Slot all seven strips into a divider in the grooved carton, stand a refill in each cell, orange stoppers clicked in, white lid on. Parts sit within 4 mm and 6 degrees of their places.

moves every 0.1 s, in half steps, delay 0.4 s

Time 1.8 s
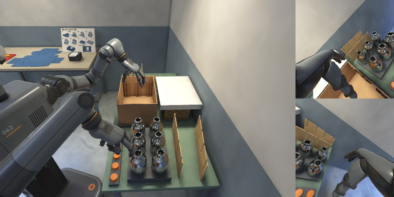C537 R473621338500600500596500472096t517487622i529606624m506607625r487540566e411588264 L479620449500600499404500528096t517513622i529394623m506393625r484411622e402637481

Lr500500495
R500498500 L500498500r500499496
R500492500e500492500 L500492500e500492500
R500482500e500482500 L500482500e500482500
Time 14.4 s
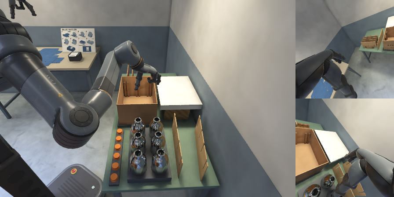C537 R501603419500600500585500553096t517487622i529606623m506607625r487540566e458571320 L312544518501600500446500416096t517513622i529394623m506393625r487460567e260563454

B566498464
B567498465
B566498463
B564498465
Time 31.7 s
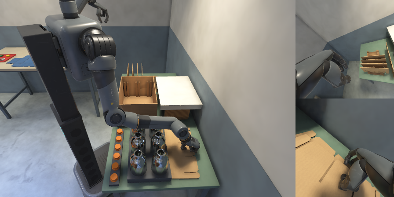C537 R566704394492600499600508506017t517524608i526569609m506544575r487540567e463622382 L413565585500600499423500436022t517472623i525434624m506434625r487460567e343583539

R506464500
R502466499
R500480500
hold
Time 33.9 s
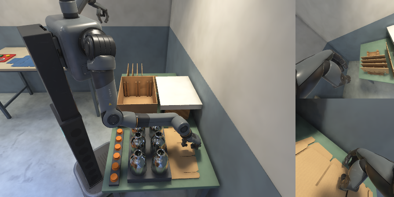C537 R566696395492600499600508506023t517524608i526569609m506557599r487540567e460622380 L414565585500600499423500436022t517472623i525434624m506434625r487460567e343583539

Rm500508505
Rm500509505
Rm500509505
Rm500510504
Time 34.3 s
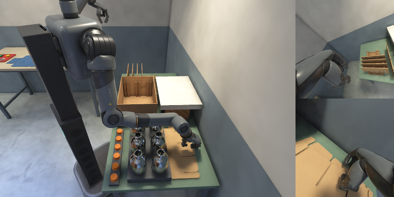C537 R566696395492600499600508506023t517524608i526569609m506557604r487540567e460622380 L414565585500600499423500436022t517472623i525434624m506434625r487460567e343583539

Rm500510503
Rm500510503
Rm500511503
Rm500511502
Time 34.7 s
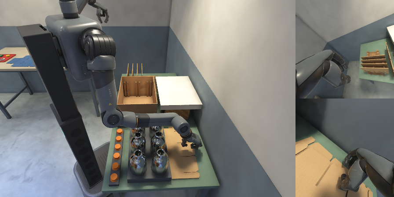C537 R566696395492600499600508506030t517524608i526569609m506570611r487540567e460622380 L414565585500600499423500436022t517472623i525434624m506434625r487460567e343583539

Rm500511501
Rm500495503
Rm500500503
Rm500510501
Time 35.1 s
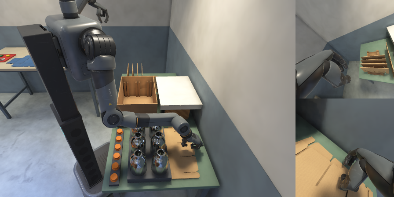C537 R566696395492600499600508506036t517524608i526569609m506583615r487540567e460622380 L414565585500600499423500436022t517472623i525434624m506434625r487460567e343583539

Rm500512501
Rm500512500
Rm500512499
Rm500512498
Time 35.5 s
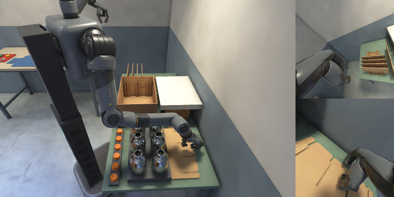C537 R566696395492600499600508506038t517524608i526569609m506586619r487540567e460622380 L414565585500600499423500436022t517472623i525434624m506434625r487460567e343583539

Rm500512498
Rm500512497
Rm500512496
Rm500510497
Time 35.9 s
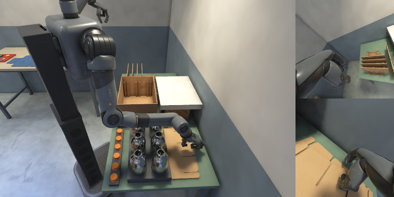C537 R566696395492600499600508506046t517524608i526569609m506603619r487540567e460622380 L414565585500600499423500436022t517472623i525434624m506434625r487460567e343583539

Rm500507498
Rm500505499
Rm500496505
Rm500503500
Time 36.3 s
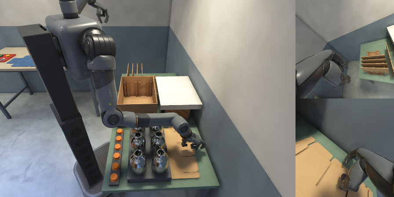C537 R566696395492600499600508506054t517524608i526569609m506619616r487540567e460622380 L414565585500600499423500436022t517472623i525434624m506434625r487460567e343583539

Rm500506498
Rm500509496
Rm500506498
Rm500505498
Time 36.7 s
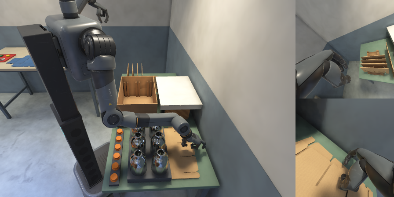C537 R566696395492600499600508506058t517524608i526569609m506626615r487540567e460622380 L414565585500600499423500436022t517472623i525434624m506434625r487460567e343583539

Rm500504498
Rm500504498
Rm500504499
Rm500503499
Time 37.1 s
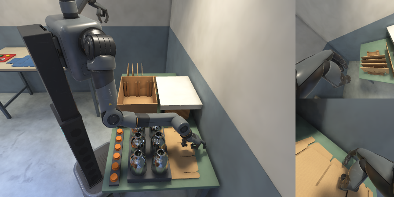C537 R566696395492600499600508506061t517524608i526569609m506633613r487540567e460622380 L414565585500600499423500436022t517472623i525434624m506434625r487460567e343583539

Rm500503499
Rm500504498
hold
R500502500m500504498
R500512500m500504498
R501524502m500504497
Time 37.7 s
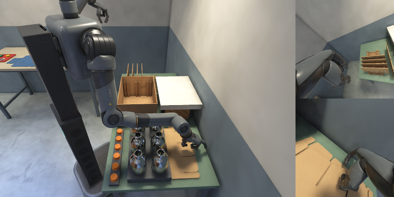C537 R566696395492600499600508506066t517524608i526569609m506642609r487540567e460622380 L414565585500600499423500436022t517472623i525434624m506434625r487460567e343583539

R501528502m500504496
R501526502m500504496
R501522502
R498518501m500502498
R498510501
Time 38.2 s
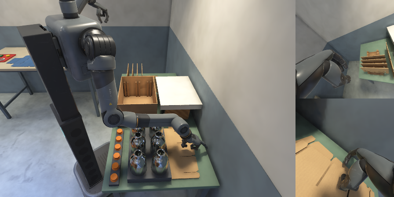C537 R566698395492600499600508506069t517524608i526569609m506648606r487540567e461622381 L413565585500600499423500436022t517472623i525434624m506434625r487460567e343583539

Rm500501499
hold
hold
R491500499
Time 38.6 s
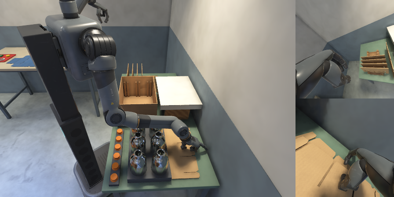C537 R566703395492600499600508506071t517524608i526569609m506652602r487540567e463622382 L414565585500600499423500436022t517472623i525434624m506434625r487460567e343583539

R482500498
R486498496
hold
hold
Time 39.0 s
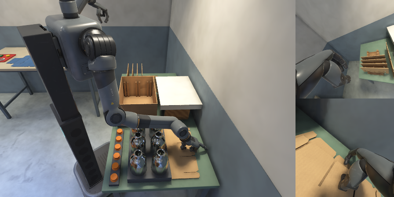C537 R566704395492600499600508506071t517524608i526569609m506653601r487540567e463622383 L414565585500600499423500436022t517472623i525434624m506434625r487460567e343583539

hold
R496502499
hold
R496498499
R496494499
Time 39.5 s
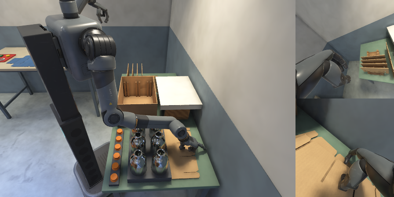C537 R564703395492600499600508506072t517524608i526572609m506653601r487540567e460622382 L414565585500600499423500436022t517472623i525434624m506434625r487460567e343583539

R496486499
R496480499
R494474500
R493468498
R489460500
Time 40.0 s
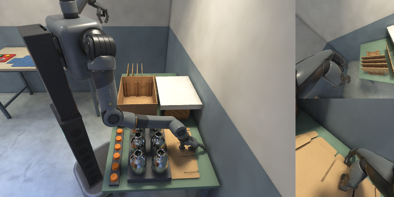C537 R564703395492600499600508506073t517524608i526572610m506653601r487540567e460622382 L414565585500600499423500436022t517472623i525434624m506434625r487460567e343583539

R487456498
R482452498
R478450497
R474450499
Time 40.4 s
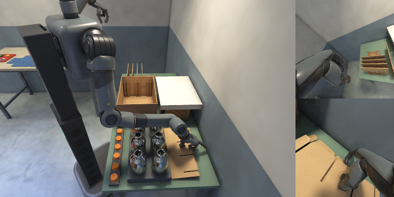C537 R563697395492600499600508506073t517524608i526573610m506653601r487540567e458622380 L414565585500600499423500436022t517472623i525434624m506434625r487460567e343583539

R470450498e470488470
R465452497e470482457
R461454497e467482465
R459458497e461486480
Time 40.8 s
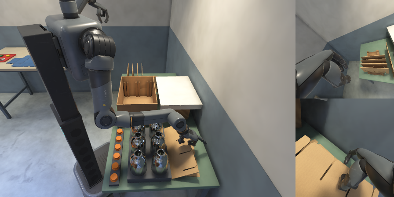C537 R560687395492600499600508506072t517524608i526571609m506653601r487540567e452621377 L414565585500600499423500436022t517472623i525434624m506434625r487460567e343582539

R460464499e460488489
R463474498e466488489
R468480499e474484481
R478488499e483486483
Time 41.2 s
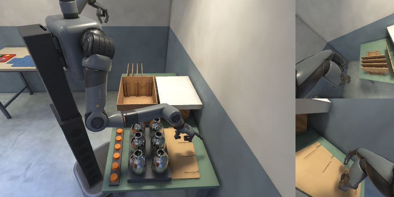C537 R552676394492600499600508506071t517524608i526570609m506653601r487540567e445618371 L414565585500600499423500436022t517472623i525434624m506434625r487460567e343583539

R487494498e490492491
R493498498e495496498
Re500498500
hold
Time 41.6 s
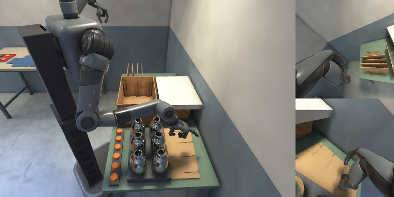C537 R544670394492600499600508506071t517524608i526570609m506653601r487540567e437615368 L413565585500600499423500436022t517472623i525434624m506434625r487460567e343583539

hold
R513512502
R529526503
R543540502499502503500
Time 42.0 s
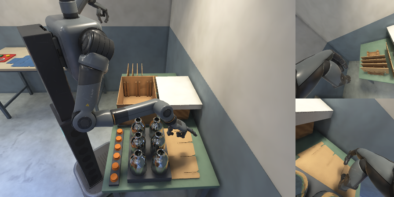C537 R542669394492600499599508506071t517524608i526570609m506653601r487540567e435613366 L414565585500600499423500436022t517472623i525434624m506434625r487460567e343582539

R556550502
R563556503501500502500
R563560505
R561560504
